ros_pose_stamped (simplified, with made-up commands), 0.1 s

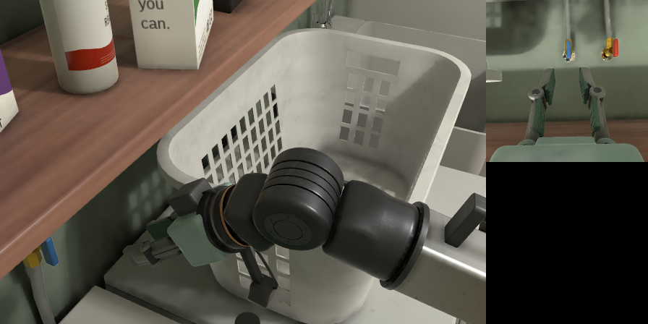R 1038 156 275, 80 0 -60, 0 100 0, 33. Base. Camera 727 507 730, 37 -71 -60, -89 -46 -1
pose: {position: {x: 1.0381, y: 0.1560, z: 0.2748}, orientation: {x: -0.001, y: 0.894, z: 0.001, w: 0.447}}
gripper: {position: 0.0334}
base: {forward: 0.0000, left: 0.0000, turn_left: 0.000}

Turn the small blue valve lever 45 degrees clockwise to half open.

pose: {position: {x: 1.0983, y: 0.1585, z: 0.2589}, orientation: {x: -0.001, y: 0.885, z: 0.002, w: 0.465}}
base: {forward: -0.0001, left: 0.0000, turn_left: 0.000}
